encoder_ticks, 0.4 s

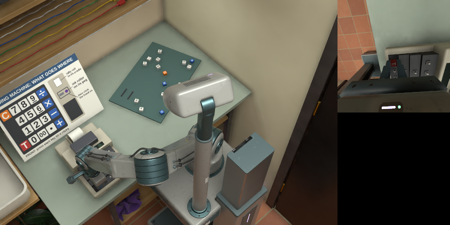R joints -109 49 -62 119 59 52 102, 269 383 62, 0 0 -100, 100 0 0, 17. Torso joints 541. Base. Camera -530 623 1674, 45 -35 -82, -65 -76 -3
811,2604,1339,3398,2714,2636,3205,17,541,0,0,2048

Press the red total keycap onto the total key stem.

812,2604,1339,3399,2714,2635,3204,32,541,0,0,2048
